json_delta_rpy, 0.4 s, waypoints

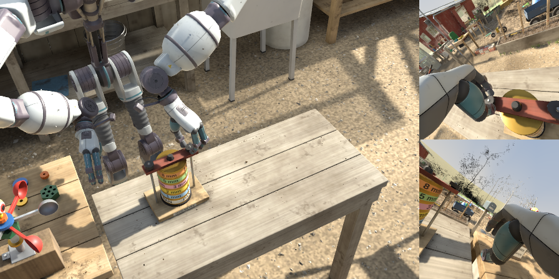R 499 -271 931, 56 -22 -80, 74 -30 61, 50, tips 21 23 153, 33 93 155, 9 93 154. L 632 21 1018, 0 -1 -100, -87 -49 0, 21, tips 22 -38 152, 34 -79 154, 8 -80 153. Base. Camera 1568 -449 2088, -61 36 -71, 55 83 -5

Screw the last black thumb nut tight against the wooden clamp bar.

{"right": {"position": {"x": 1.1, "y": 0.3, "z": 0.3}, "thumb": {"thumb_x": 0.1, "thumb_y": -0.4, "thumb_z": 0.8}, "middle": {"middle_x": 0.0, "middle_y": 0.4, "middle_z": 0.1}}, "left": {"position": {"x": -0.2, "y": 1.0, "z": -1.0}, "rotation": {"roll": 0.1, "pitch": -0.2, "yaw": -48.9}, "grip": 0.05, "thumb": {"thumb_x": 2.9, "thumb_y": -31.9, "thumb_z": -11.9}, "index": {"index_x": -3.0, "index_y": 15.3, "index_z": -4.9}, "middle": {"middle_x": 0.0, "middle_y": 14.1, "middle_z": -5.0}}, "base": {"forward": 0.0, "left": -0.2, "turn_left": 0.0}}
